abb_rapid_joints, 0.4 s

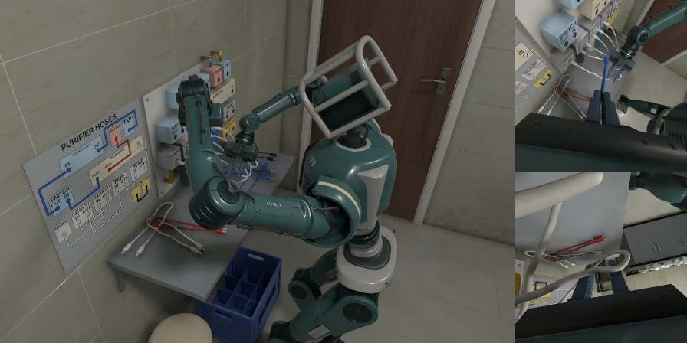R joints 104 50 -111 112 130 -40 132, 420 -58 989, -1 73 -68, -100 1 2, 28. L joints 131 47 -94 99 131 -74 -12, 428 99 1249, 21 -57 -79, -94 -35 0, 5. Torso joints 375. Base. Camera -62 955 1763, 30 -78 -56, -93 -37 1
T_ROB_R: MoveAbsJ [104.4,49.9,-111.4,112.5,130.0,-39.9,131.5], vmax, fine, tool0;
T_ROB_R: g_MoveTo 27.7;
T_ROB_L: MoveAbsJ [131.5,47.0,-94.2,99.2,131.1,-73.8,-12.2], vmax, fine, tool0;
T_ROB_L: g_MoveTo 4.9;
Set_torso [375.0];
Set_base [0.0,0.0,0.0];

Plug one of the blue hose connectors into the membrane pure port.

T_ROB_R: MoveAbsJ [105.4,48.8,-111.4,112.8,129.7,-40.0,133.0], vmax, fine, tool0;
T_ROB_L: g_MoveTo 0.0;
Set_base [0.1,0.0,0.0];
